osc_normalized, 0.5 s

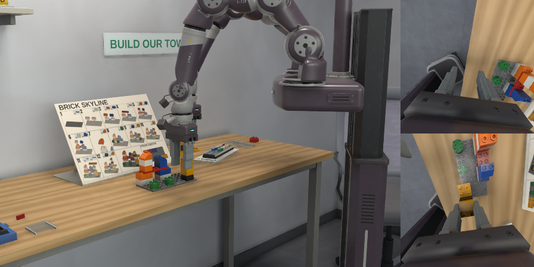R 438 33 927, 0 1 -100, 81 -59 0, 31. L 413 219 893, 0 1 -100, 81 -58 0, 47. Base. Camera 81 1600 1261, 19 -96 -19, -98 -19 -1

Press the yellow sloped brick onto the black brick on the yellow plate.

[0.001, 0.003, -0.047, 0.000, 0.000, 0.000, 0.98, -0.002, -0.001, 0.001, 0.000, 0.000, 0.000, 0.01, 0.000, 0.000, 0.000]
